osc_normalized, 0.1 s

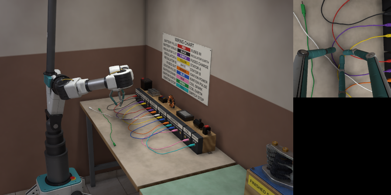R 490 -42 94, 22 24 -95, 78 -63 2, 16, tips 0 -26 199, 8 5 199, -8 4 199. Base. Camera -429 -2183 997, 44 83 -34, 88 -47 0

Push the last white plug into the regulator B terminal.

[-0.086, 0.139, -0.014, 0.019, 0.009, 0.163, 0.81, 0.000, 0.000, 0.000, 0.000, 0.000, 0.000, 0.000, 0.000, 0.000, 0.000, 0.000, 0.000]
